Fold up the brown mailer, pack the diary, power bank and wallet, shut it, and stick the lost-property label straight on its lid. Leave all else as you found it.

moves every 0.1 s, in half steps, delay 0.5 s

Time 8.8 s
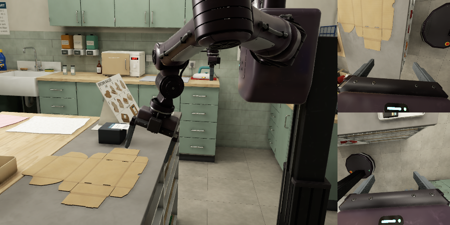C515 R562559668500600500514500599110e600461606 L484583449470595506594531483110e522491377

L503500497
L504498496
L505498494
hold
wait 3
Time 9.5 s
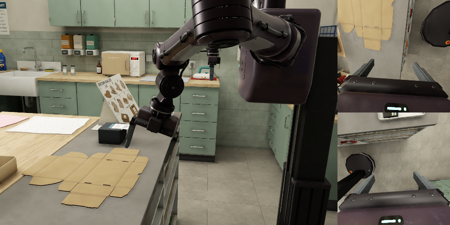C515 R562559668500600500514500599110e600461606 L485583448470595506594530483110e522491377

R502502494
R504510490
R505520486499500501500
R504528480497500500500e513522509
R501538474497500500500e518530513
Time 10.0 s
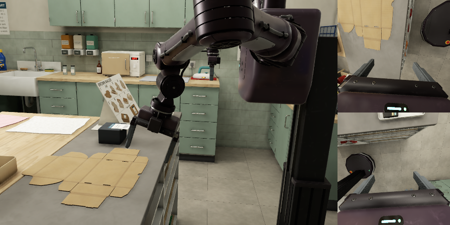C515 R562559668500600500514500599110e600461606 L485583448470595506594530483110e523492376

R498544469496500502500e518532513
R495550461496498502500e519534514
R489556453496496502500e518540516
R480558445496494502500e517546517
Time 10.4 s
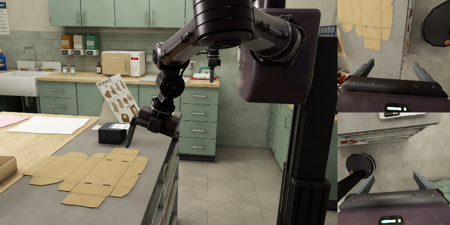C515 R562564665500600499514501599110e602463607 L485583448470595506594530483110e523492376

R469558438496492502500e514550518
R460556433497488503500e508554518
R451554425497484503500e505556518
R441546421499482504500e497558519
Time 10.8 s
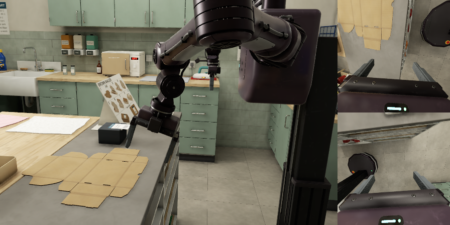C515 R561575657499600495513505599110e607471610 L485583448470595506594530483110e523492376

R433538419503480505500e488560519
R425526415506476508500e483554517
R418514414508474509500e474552517
R415506412509470511500e466552518
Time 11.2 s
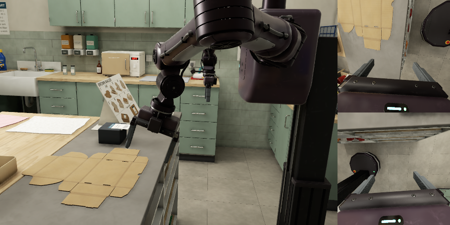C515 R550590640497600492502508600110e610482614 L485583448470595506594530483110e523492376

R412500398507464514500e450550517
R412502376502456513500e434542517 L501500499
R417498365498450511500
R428492364501448511500
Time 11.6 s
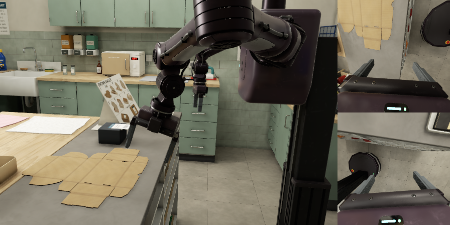C515 R535595624493600496485503599110e606495617 L485583448470595506594530483110e523492376

R441484373504448511500e415520505
R454478389508450509500e413496498 Le499496504
R464474404512452511500e415482497
R471468413516450512500e413474490
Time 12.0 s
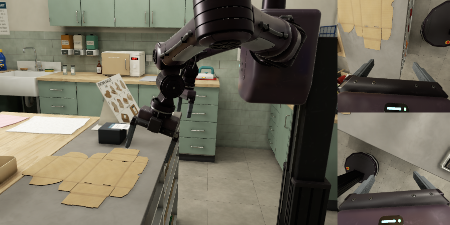C515 R515596598485599494454498589110e593504621 L485583448470595506594530483110e522492376

R479472430516458512500e428468485
R487478448516464509500e441472485
R492476461515468508500e448468483
R497480470515472508500e456466483
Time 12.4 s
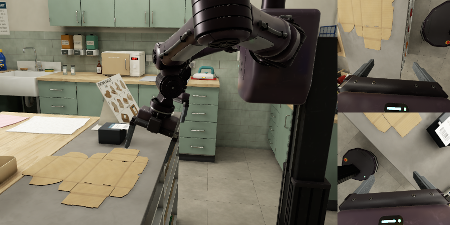C515 R504592573480598493424489565110e575505621 L485583448470595506594530483110e522491377

R499484480515476508500e462472482
R501486487513480503500e472472486
R499488492510484504500e475478486
R500492494507490504500e484484491
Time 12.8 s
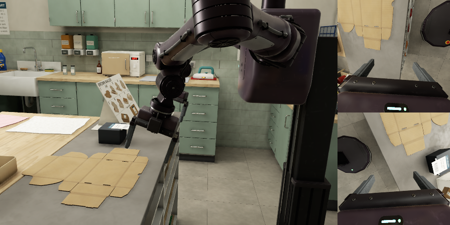C515 R500587561475597499410477538110e561498617 L485583448470595506594530483110e522491377

R503494497504494501500
hold
hold
hold
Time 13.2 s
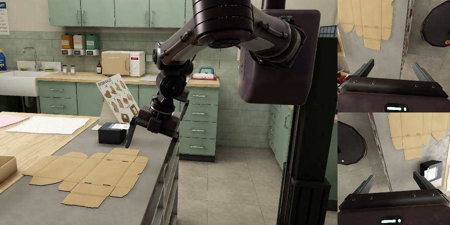C515 R500584558470595504407470520110e555492614 L485583448470595506594530483110e523491377

hold
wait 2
R504498498
hold
hold
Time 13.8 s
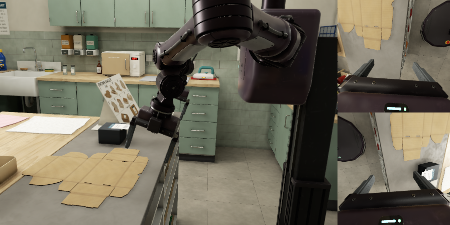C515 R500583557470595505406469517110e554490614 L485583448470595506594530483110e523491377

R448498505500500500478 L447498512499500501478
R396500509500500500460 L392498522499500501460
R373502511500500500460e435490461 L370502529500500500460
R376502510500500500460e436490457 L370502529501500501460
R382502510500500503460e438500456 L377502527501500501500
R387506510500500503460e437506450 L382506524501500501460
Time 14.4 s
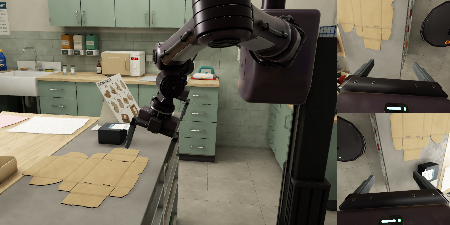C515 R496583557470595506406469517110e552490612 L480583449469595505593531483110e520490379

R390520510500500503460e433516440 L384520526500500503460
R390536510500500503460 L384536526500500503460
R396552509499500501466 L389552522501500501460e454542601
R408560507 L402560520500500503460e464546601
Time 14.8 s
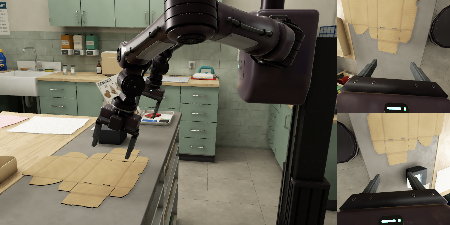C515 R467584560470595506406470517063e538489603 L451584455470595505594530483080e508490392

R448540505501500501500 L443538513500500503464e479540566
R487512502 L486510504e493520526
hold
hold
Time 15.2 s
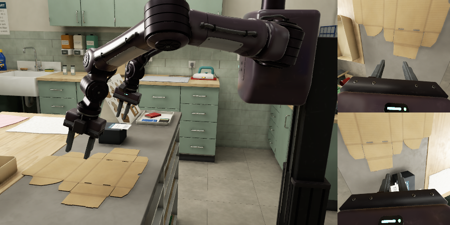C515 R442592562470595505406469517005e524495590 L425592460470595506594530483036e498496411

hold
hold
L497504500
R499502501 L499502501
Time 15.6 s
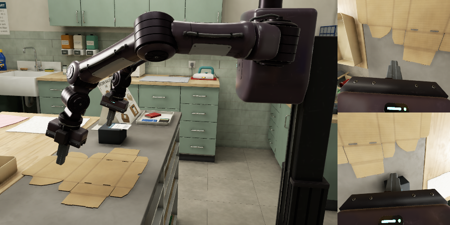C515 R435598562470595506406469517000e520499584 L417597462470595506594531483000e495500418

L501500501
hold
hold
hold
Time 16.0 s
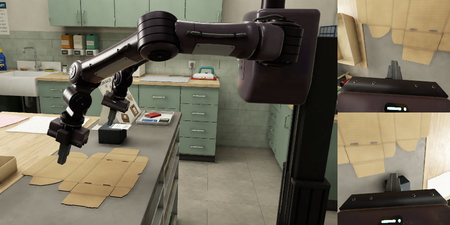C515 R435598562469595506406469517000e520499584 L416597462469595506593531483000e495500419

R500534500 L500532500
R499568499 L499566501
R497578500 L499578504
R496574502 L496574504
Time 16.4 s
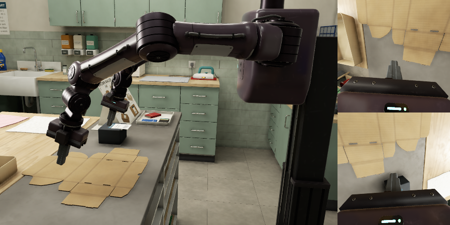C515 R435598563469595506406469517000e520499584 L416598463469595506593531483000e495500419

R500574500 L500574503
R501570499 L503568503
R501548499 L503548503
R503526500 L503526500
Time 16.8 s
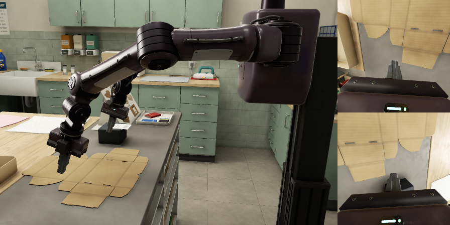C515 R433612563470595506406469517000e518507580 L415612463470595506594531483000e494508424

R503516500 L504516498
R504514501 L504514498
R504508498 L504508498
hold
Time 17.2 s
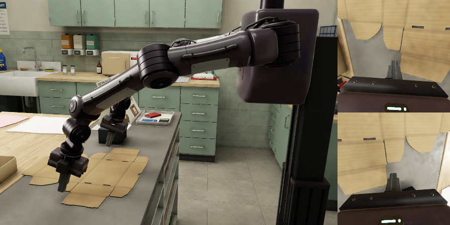C515 R433625563470595506406469517000e516517574 L415624464470595506594531483000e495520431

hold
R503504500 L504506498
R503510500 L504510498
hold
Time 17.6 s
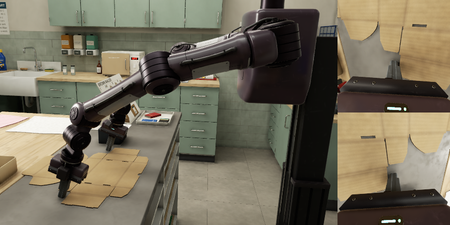C515 R433628563469595506407469517000e516520572 L414627464469595506593531483000e496522433

hold
R525506496 L528508495499500499500
R546504490e511482536 L553504491e494474444
R563504486e517486541 L573504490500498497500e498472442
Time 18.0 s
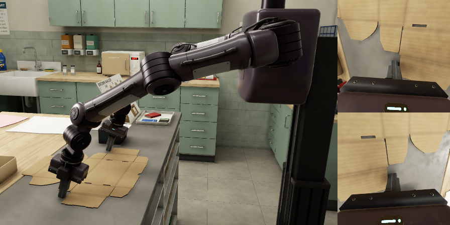C515 R433628563469595506407468517000e516520572 L414627464469595506593532483000e496523434

R573504484500498497500e521498540 L579504490
R570502487e521500534 L577504488
R562502488500498497500e517500526 L569504489498498496500
R555502490500498497500e514500523 L562504491
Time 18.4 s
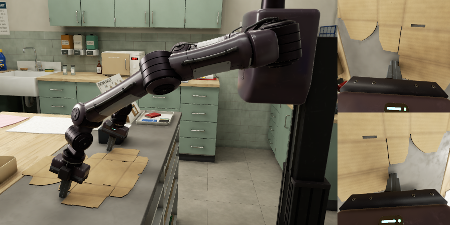C515 R435628562468595506407468517000e517518576 L417627464468594506593533483000e496519427

R552502490499498499500e514494523 L560504492
R552502490e514496520 L562504491500498497500
R556502488500496497500 L565504490
R559502488 L567504490
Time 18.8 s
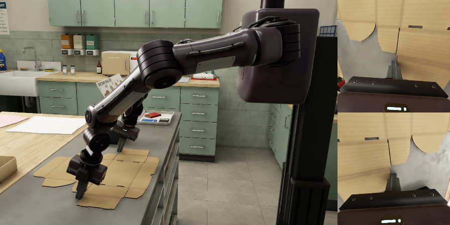C515 R449628559468595506407468516000e522516586 L432627462468594505593533485000e497515416

R559502488 L567504490
R556502488 L566504489499498499500
R552502490500498500500 L562504491
R539502492 L548504491
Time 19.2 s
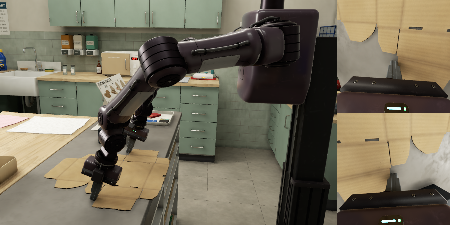C515 R459628557469595505406468515000e526514592 L444627461468595505594532486000e499513408

R527502494 L532504494
R514502499500500497500
L510504498
hold
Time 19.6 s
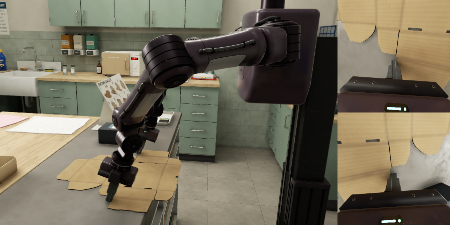C515 R470628555468595505406468513000e530514597 L457627459468595504594533487000e502513402

hold
R515464486496496502510e506480511 L506472508504502493510e499482499
R530432473491494508520e524464530 L508444521511502488512e501468496
R551442454484490515500 L516448549516502485500
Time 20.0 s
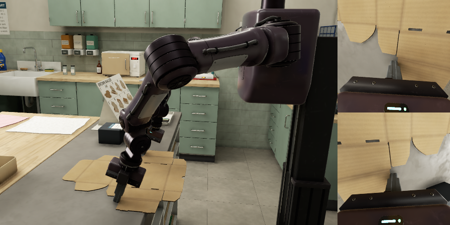C515 R473628554468595504406468513000e531514598 L460627458468595504594532487000e502513400

R577476437479486521530 L533476569520504480518
R588492431476484524500e572532542 L538492581521504479500
R588494428476482524518e580546539 L538498581521504479508
R588494428477484525500e584552535 L540500581521504479500
R588492428476486527510e579556522 L539504577523504480506
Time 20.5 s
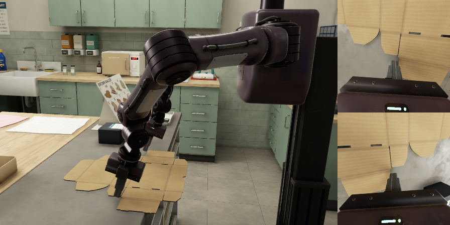C515 R478619550465593498407465512000e538509604 L461620462474596510595527488000e503508399

R588494428478486528500e563560507 L534524565523504480500
R578502427479486530510e546570493 L527540545522504482500
R546532426479486530500e509586468 L514534523513502488500
R514556430480488528500 L504522504
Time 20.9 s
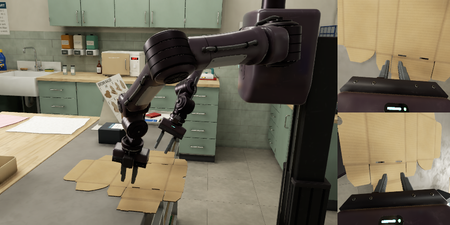C515 R497617534451584477413452507040e555518613 L469619480490596526598513488024e501512404

R493544454488492519500 L500518497
R484524485 L501516499
R477516501 L501518499500500500500
R473512506
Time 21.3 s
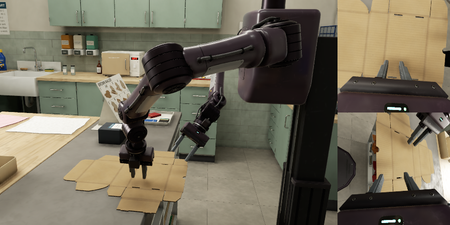C515 R515618519439568459423437508060e564534611 L476625493505591541599501486030e500519408

R478498510500500497500
R485480514500500494500
R491470510499502492500
R492466503501504487500
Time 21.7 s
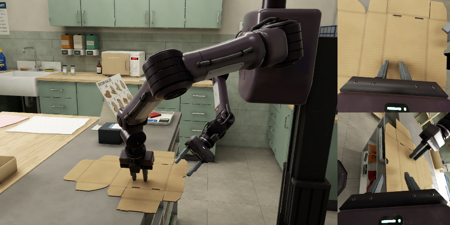C515 R514626511434558451430429509060e560542606 L476626493505591542599501486030e500520409

R484462497500504482500 L504518496
R477458493500504476500e479458511
R464458492500504470500
R457466494501502469500
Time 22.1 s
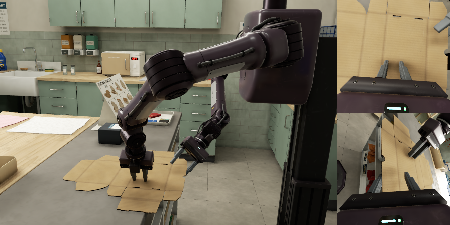C515 R510625513436560451428431510060e560538608 L476626493505590543599501487030e500520409

R452474497501504469500
R449482497501504469500
R445492499501504472500
R439500499503504473500
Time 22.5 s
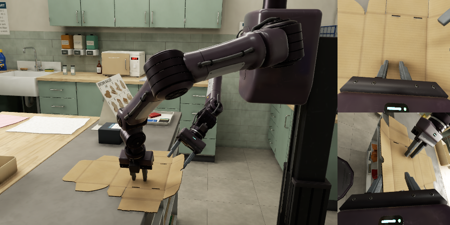C515 R507617513445570453418444511061e557529611 L475626494505590542599501487030e500520409

R443508501503504479500
R451512502502502486500e457496470
R463518502501502493500
R473520503
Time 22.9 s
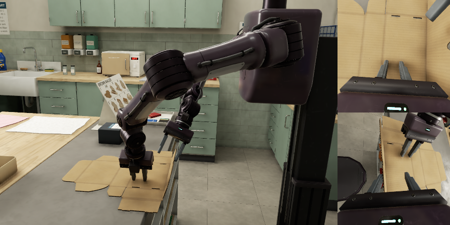C515 R496613513465582456406467512061e547524608 L475626494505590543599501487030e500520409

R482520503
R485522502
R483524504
R483526507
